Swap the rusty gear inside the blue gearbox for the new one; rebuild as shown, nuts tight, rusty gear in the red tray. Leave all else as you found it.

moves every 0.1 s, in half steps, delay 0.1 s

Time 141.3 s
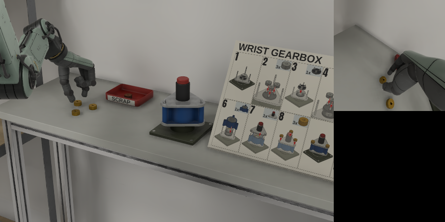C524 R426666657505600499567497574016t519531649i520581650m508552589r487548580e408609546

R502498499500500500500
R502500499
hold
R501510502
R503520501
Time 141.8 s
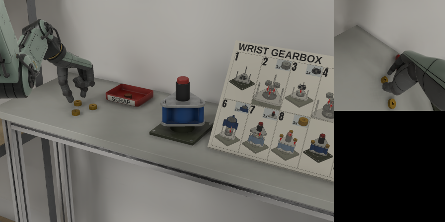C524 R426667657505600499567497574016t519531649i520581650m508552589r487548580e408609546

R503522501
R502518499502498499500t500504500i500497500
R500508500t500507500i500493500
Ri501493500
Rt500507500i501493500
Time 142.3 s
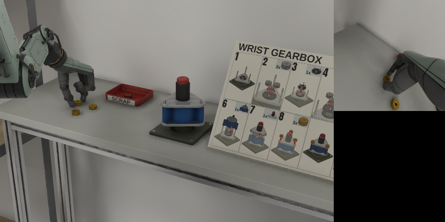C524 R426670657506600500566497575010t519535649i521576651m508552589r487548580e409609546

Rt501503499i501496499
R502506499499500498500t501507498i501493498m500500498r500500498
Rt502508497i501493497m500500496r500500496
R502500499t501510498i501492498
R502476499t501509498i501493498m500500496r500500496
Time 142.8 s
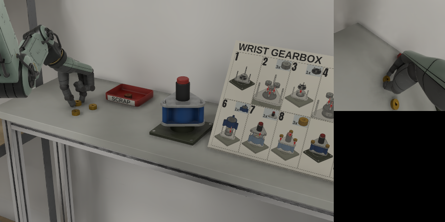C524 R426670657506600499566497575009t519535649i521574650m508552586r487548576e409609546

R503446498m500500496r500500497
R523426487500498500500
R549422472500496500500m500500496r500501497
R571432459500492500500
R587448451498488501500m500500496r500501497
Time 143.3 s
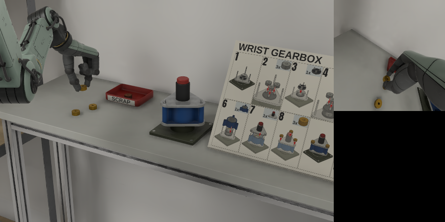C524 R438650650506600500563496578009t519536649i521574650m508553580r487549572e413612541

R592460447498488501500
R594464446498488501500m500501498r500501498
R595464448500488500500
R595464448500490500500
R594464446499490498500
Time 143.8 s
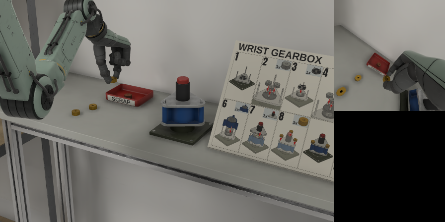C524 R465640635506600501553496585009t519536649i521574650m508554578r487550569e423616532

R594466446499490498500
R595466448498490501500
R593464449498488501500
R594464446499488498500
R594464446500490500500
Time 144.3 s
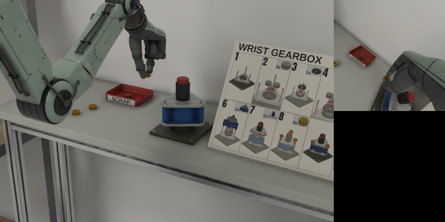C524 R491630620506600501543496590009t519536649i521574650m508554578r487550569e434615528

R595464448500490500500
R595468448500490500500
R594486446498488501500
R591506448497486499500
R571538459
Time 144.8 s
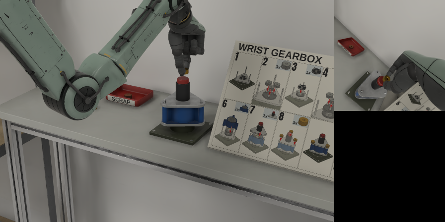C524 R517627606506600501533497594009t519536649i521574650m508554578r487551569e450610526

R547566473500498500500
R523566487
R507550496
R499528498
hold
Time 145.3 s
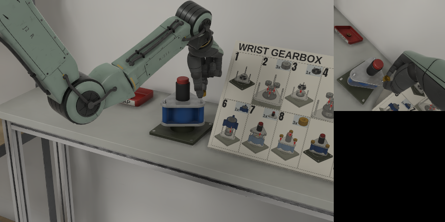C524 R521640603505600501532497595009t519536649i521574650m508554578r487551569e450612522

hold
hold
R499502503502500499500
R501506502
R500508500
R500510500
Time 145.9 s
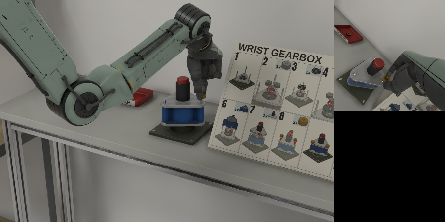C524 R522641604506600502532496595009t519536649i521574650m508554578r487551569e449612521

R500512500
R500512500t502509498
R500510500
R500506500
hold
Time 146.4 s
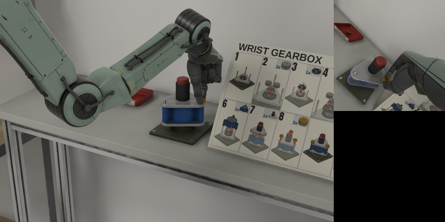C524 R522644604506600502532496595009t520536649i521574650m508554578r487551569e449613521

hold
Rt501506499i500495499
R500500500500498500500t500501500i500499500
Rt500499500i500501500
R500502500499500498500
R506502498496502491500t500499500i500501500
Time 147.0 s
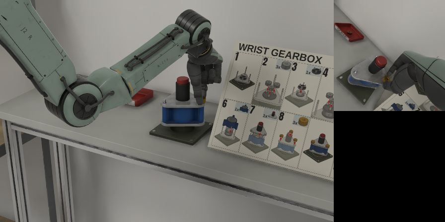C524 R522644604506600502532496595012t520534649i521575651m508554578r487551569e449613521

R514504495494502480500i500501500
R517504493492500474500t500496500i499504500
R515502497492500477500i499506500m500500502r500499504
R506500516495500486500t500498500i499505500r500499506
R495500532498500494500m500497506r500499507
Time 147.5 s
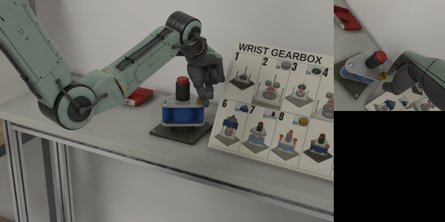C524 R526645604524597496532496595018t519530649i520581651m508554579r487550573e445614521

R487502523i500500499m500499505r500499506
R482500505t501502499r500499504
R477500501m500500503
R476500507t505505499m500500503r500500501
R480498516t506506499r500500501
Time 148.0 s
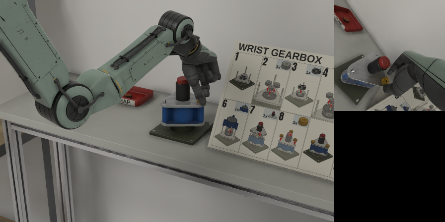C524 R522645606525597495532496595021t515526649i520581650m508552585r487548579e443615522

R483500518t507508499m500500503
R478500503t506511498m500500503
R472500480t504513498
R483498463t503511498m500501502
R501498458t502507499
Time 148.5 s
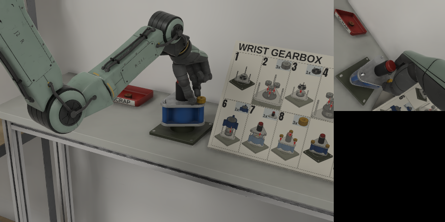C524 R516645604525597496531496595012t523535648i520581650m508552589r487548580e439617519

R512500475t498498501
R518502495t497495501
R525502498i499497500
R525502490t498497500i499496500
R519502482i499495500
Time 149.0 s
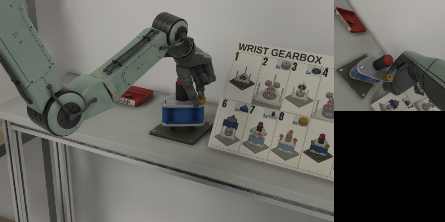C524 R521645600525597496531496595018t520532648i520586651m508552590r487548580e441616518

R517500482i500493499
R520500501i501491499
R526500524i501490499
R517500539
R499500542i500501500
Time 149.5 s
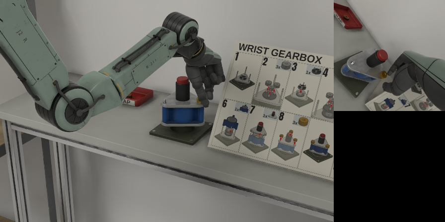C524 R526645605525597495532497595014t519532648i521577650m508552590r487548580e445614521

R486500522i500504500
R481498503t501501500
R477498501t504503500
R476500507t505504500
R478500515t506506500
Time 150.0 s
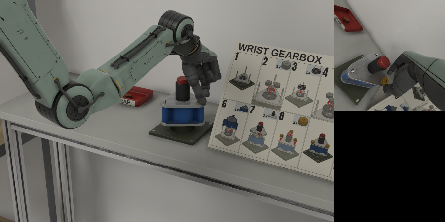C524 R522645606525597495532496595022t515526649i521581650m508553590r487548580e443614522

R482500517t507508500
R478500503t507511499
R473500482t505512499
R483500463t504511498
R500500457
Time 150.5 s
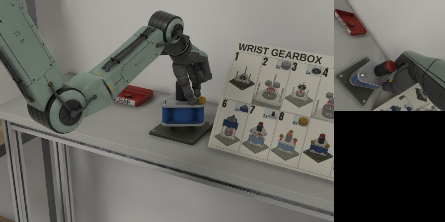C524 R516645604525597496531496595013t523535649i521581650m508553590r487548580e439617519

R512500475t497498500
R518500495t496495501
R525500498i499497500
R527500489t498497500
R521500481
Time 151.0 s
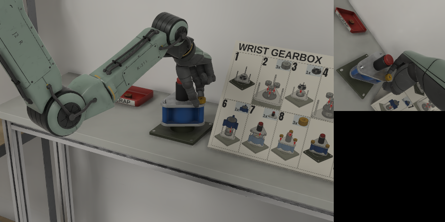C524 R521645600525597496531496595018t520532649i520586651m508553590r487548580e441616518

R515502483500502500500i499493499
R520502501i500491498
R526500521i501490498
R520498518i500495498
Ri500501500
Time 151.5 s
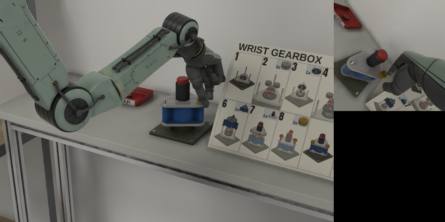C524 R526645602525597495532496595014t519532648i521577649m508552590r487548580e445614520

R500500500i499504500
Ri499504501
R498500504
R497500521
R495500535
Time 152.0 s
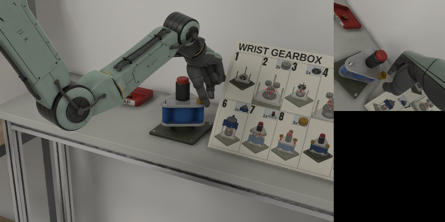C524 R526645605525597496532496595016t519531648i520581650m508553590r487548580e445614521

R488498522
R481500503
R477500501t504504500
R476500507t506504500
R478500515t507506500
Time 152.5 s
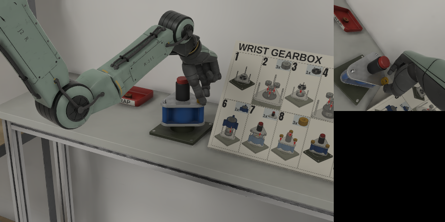C524 R521645606525597495532496595023t516525649i520581650m508553590r487548580e443614522

R481500518t507508499
R478500503t506511499
R475500481t504512498
R484498462t504511498
R500498457
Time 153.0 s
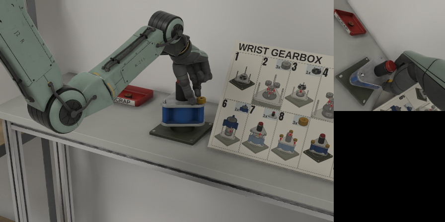C524 R516645604525597496532496595013t523535648i520581650m508553590r487548580e439617519

R512500475t498498500
R518502495t497495501
R525502498t497495501i500496499
R527502489
R521502481i500495499
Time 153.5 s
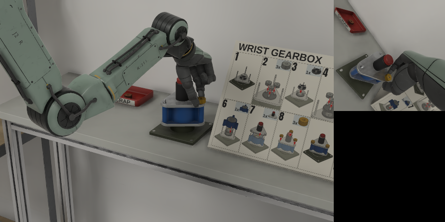C524 R521645600525597496532496595018t520532649i520586650m508553590r487548580e441616518

R515502483t499499500i500493499
R520500501i500491499
R525500522i501491499
R516500538
R501500540i500501500
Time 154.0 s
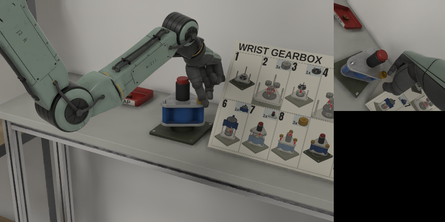C524 R526645603524597496532496595014t520531649i521578650m508552590r487548580e445614521

R488498522i500503500
R481498503
R477500501t503504500
R476500507t505504500
R478498515t506506500
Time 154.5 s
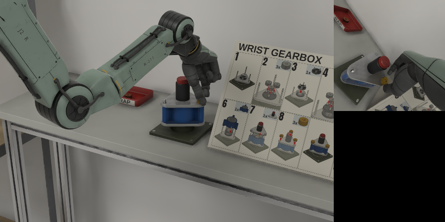C524 R522645606525597495532496595021t515526649i521580650m508553590r487548580e443614522

R481500518t507508499
R478500503t506511498
R475500481t504512498
R485500464t504511498
R500500457t502507499
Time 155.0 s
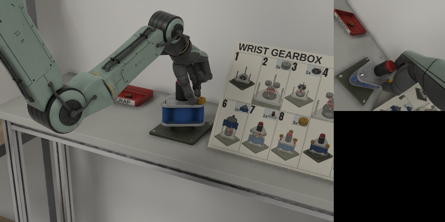C524 R516645604525597496532496595012t522535648i521580650m508553590r487548580e439617519

R511500473t498498500
R518500495t497495501i499499500
R525500498
R525502490t498497501i499496500
R519502482
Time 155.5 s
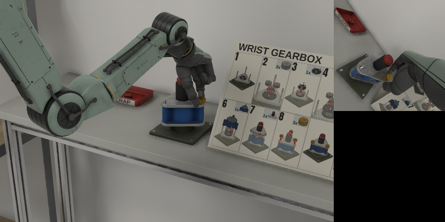C524 R521645601525597496532496595018t520532649i520586651m508553590r487548580e441616518

R517500482i500493499
R520500501i500491499
R526502524i501491499
R516500538i500495499
R501500540i500501500
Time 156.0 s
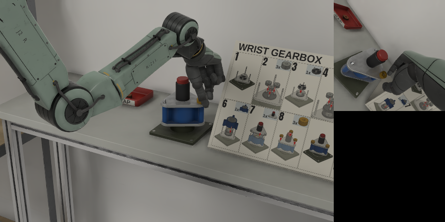C524 R526645605524597495532496595015t519531649i521577650m508552590r487548580e445614521

R488498522i499503500
R481498503
R477498501t504503499i500502500
R476500507t505504499
R478500515t507506499
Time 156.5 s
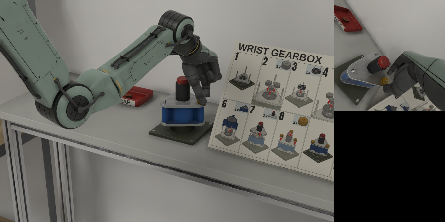C524 R521645606525597495532496595022t516525649i520580650m508553590r487548580e443614522

R481500518t507508499
R477498501t507511499
R475498481t504512498
R484500465t503511498
R498500458
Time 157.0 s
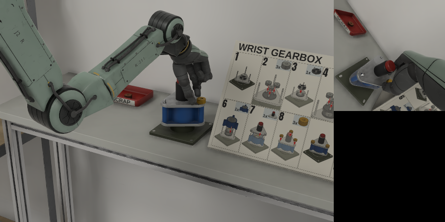C524 R516645604525597496532496595012t523535648i520581650m508553590r487548580e439617519

R512500475t498498500
R518500495t497495501
R524502496
R527502489t498497501
R522502483i499495499
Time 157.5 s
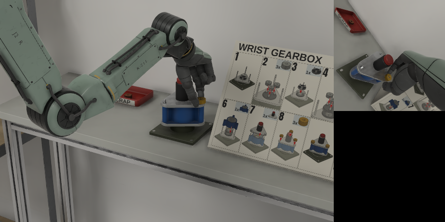C524 R520645601525597496531496595018t520532648i520586651m508553590r487548580e441616518

R515502483i499493499
R520500501i500492499
R525500519i501491499
R520500518
Ri500501500
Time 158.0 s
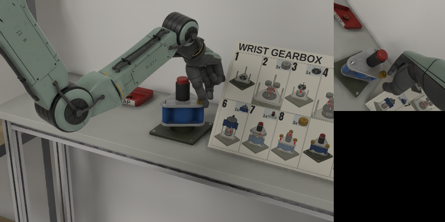C524 R526645602525597495532496595015t520531649i521578650m508552590r487548580e445614520

Ri500503500
hold
hold
hold
R501502502
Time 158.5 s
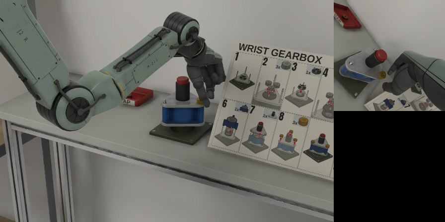C524 R526645602525597496532496595016t520531649i521580650m508553590r487548580e444614520

hold
R498500501
hold
hold
hold
R498500518
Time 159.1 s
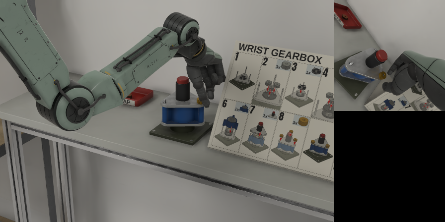C524 R526645602525597496532496595016t520531649i521580650m508553590r487548580e444614520

R493500536
R488500525
R482500505
R477500501
R476500507t506505499
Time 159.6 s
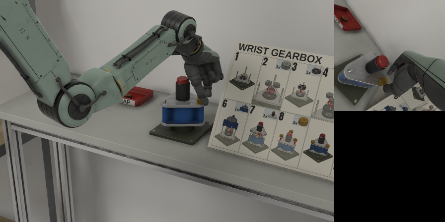C524 R523645606525597495532496595021t515527649i521581650m508553590r487548580e443614522

R480500516t507507499
R483500518t508509499
R478500503t507512499
R474500479t504513498
R483500463t504513498
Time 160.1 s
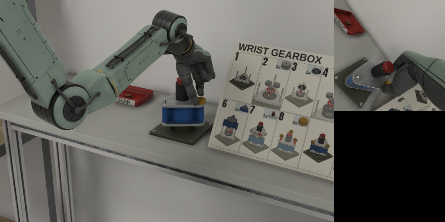C524 R518645607525597495532496595019t520528649i521581650m508553590r487548580e440616520

R501500458
R512500475t498498500
R518500495t496494501
R525502498i499498500
R525502490t498496501
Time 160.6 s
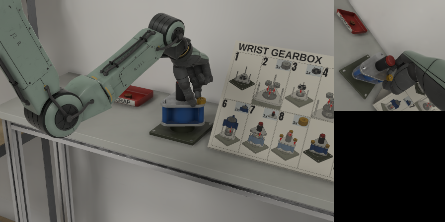C524 R519645602525597496531496595016t520533648i521584650m508553590r487548580e440617518

R519500482i499496500
R517500482i499494499
R522500500i500492499
R526502524i501491499
R517500539
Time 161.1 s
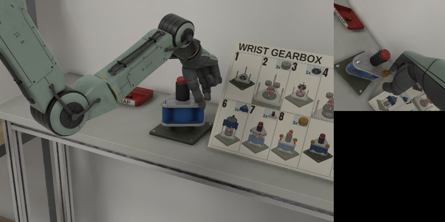C524 R524645600525597496532496595016t520531649i520580650m508552590r487548580e444615520

R501500540i500501500
R488498522
R479498502i500503500
R477498501t504504499
R476500507t505505499
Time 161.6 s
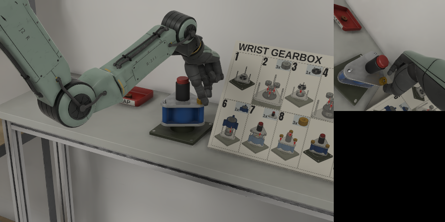C524 R523645606525597495532496595020t515527649i521580650m508553590r487548580e444614522

R477500516t507506499
R481500518t508509499
R475498502t508512499
R476498485t506514498
R500498478t504512498
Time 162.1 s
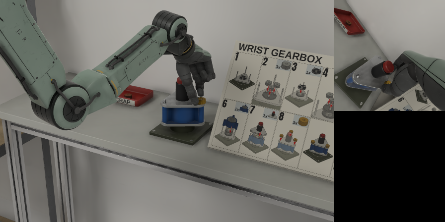C524 R517645607525597495532496595019t520528649i521581650m508553590r487548580e440616520

R527496482
R527498489t500505499
Rt498500500
Rt495499501
Rt495499501
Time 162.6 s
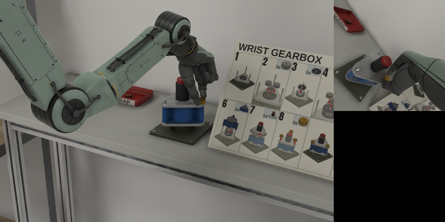C524 R521645604525597496532496595012t524536648i521581650m508553590r487548580e442615520

R501496502t496498500
R501472502
R498444501t498498500
R489422502t500498500
R480414506498502501500
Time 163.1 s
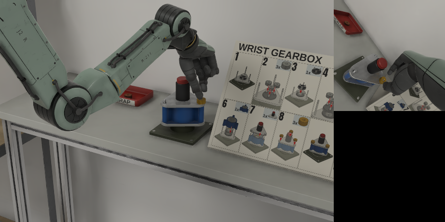C524 R521636604525597496532496595015t519533648i521581650m508553590r487548580e444614522

R460438515501514504500
R437474525503528508500
R419502533504538509500
R406518537504544509500
R400528538506546508500
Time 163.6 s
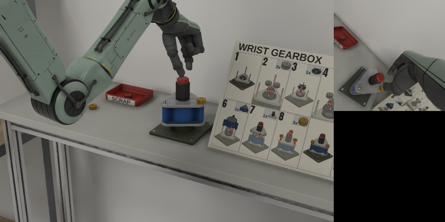C524 R504627610518598493553496584016t519532648i521581650m508553590r487548580e436615527

R400530538506544508500
R400534538508544509500
R400532538510544508500
R398532538507542507500
R398532538509542506500
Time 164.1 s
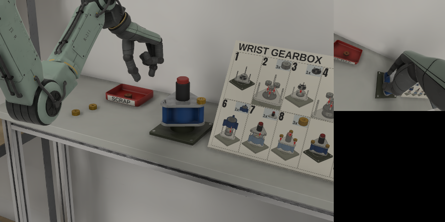C524 R476635621508600496584496554016t519532648i521581650m508553590r487548580e422616530

R400532538511542505500
R400532538511542505500
R399532537509544503500
R401536535509544503500
R407542534511546502500
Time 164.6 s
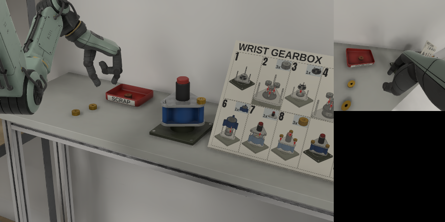C524 R444646632504600504599496510016t519532648i521581650m508553590r487548580e411612540

R416548530513546501500
R432558524508532502500
R449568520504514502500
R469562511501504502500
R486550505
